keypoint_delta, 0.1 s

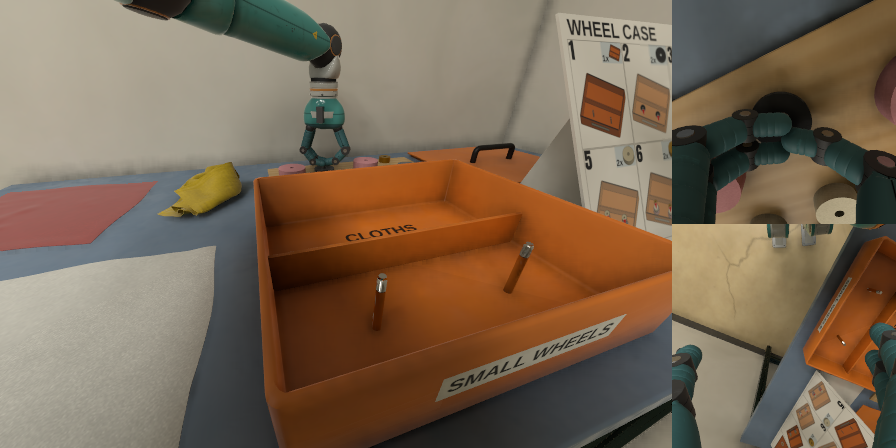R 190 -146 -18, 0 100 0, -71 0 71, 126, tips 0 -75 146, 12 74 147, -12 74 147. L -27 178 586, -1 100 -1, 98 1 -19, 0, tips 0 7 129, 12 -3 130, -12 -3 130. Base. Head 45 30. Camera 197, 0 50 87, 100 0 0

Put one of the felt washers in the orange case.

R500500500 L500474500500500500500500500t500499499i500501499m500501499 B500500500
